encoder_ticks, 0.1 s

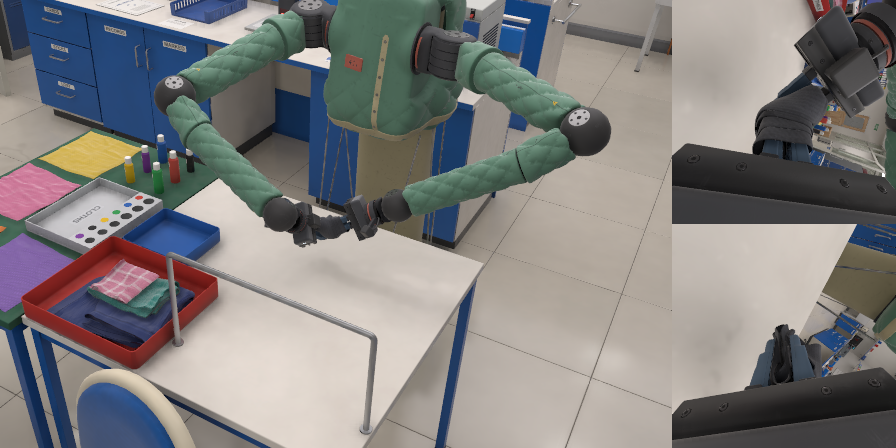R joints 81 19 -104 92 131 -81 -56, 593 104 88, -75 16 -64, -61 -54 58, 17. L joints 96 60 -131 128 154 -1 172, 590 132 112, 25 -83 -50, -5 -52 85, 5. Torso joints 726. Base. Camera 2056 918 1242, -74 -39 -56, -49 87 4
2965,2262,859,3091,3534,1128,1415,17,3141,2732,554,3500,3804,2040,4003,5,726,0,0,2048

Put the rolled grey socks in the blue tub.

2966,2264,860,3093,3530,1131,1412,8,3151,2743,546,3504,3804,2033,4003,9,726,0,0,2048
